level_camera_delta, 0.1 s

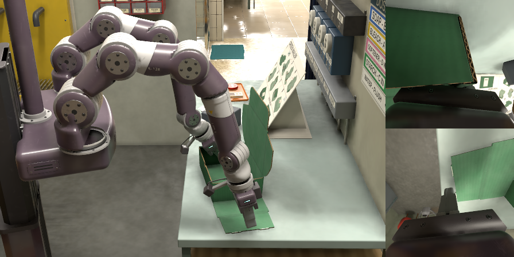R 133 866 1158, 22 98 4, -16 0 99, 0. L 86 881 1559, 54 80 25, -15 -20 97, 30. Base. Camera 909, -1 44 90, 100 3 0

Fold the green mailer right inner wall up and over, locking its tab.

R501505500500500500500 L499509500501499497500 B500500500
